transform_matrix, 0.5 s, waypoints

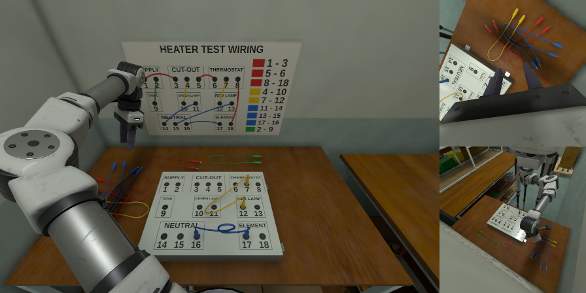R 749 321 227, -26 25 -93, 70 72 0, 44. Base. Head 0 39. Camera 256 0 612, 78 0 -63, 0 -100 0
matrix: -0.668 0.696 -0.262 0.749 0.649 0.718 0.252 0.321 0.364 -0.002 -0.932 0.227; gripper: 0.044
base: 0.000 0.000 0.000
head: 0.001 0.683

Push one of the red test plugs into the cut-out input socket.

matrix: -0.678 0.330 -0.657 0.617 0.243 0.944 0.223 0.365 0.694 -0.008 -0.720 0.101
